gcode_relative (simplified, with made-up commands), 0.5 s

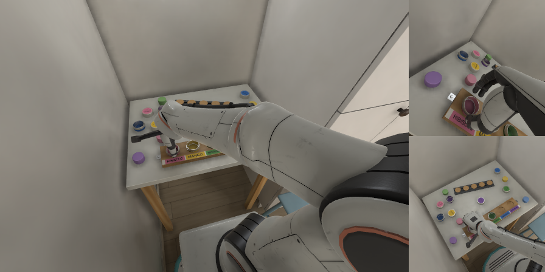R 486 154 60, 0 0 -100, 100 5 0, 63, tips 21 25 177, 34 109 178, 9 109 178, -14 58 87, -31 56 79. Camera 16 137 622, 65 -17 -74, -25 -97 0

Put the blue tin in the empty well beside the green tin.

G91 G1 X72.2 Y49.5 Z6.0 A0.2 B0.1 C9.5 S63.3
M100 (ring) 0.1 -0.3 3.8
M100 (little) 0.3 0.2 3.0
